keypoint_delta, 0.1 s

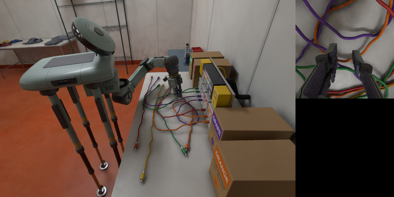R 160 586 866, 17 98 -11, -60 1 -80, 27. Base. Camera 682, -4 56 83, 100 8 0

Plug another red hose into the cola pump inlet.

R466501459499502489489500497 B500500500
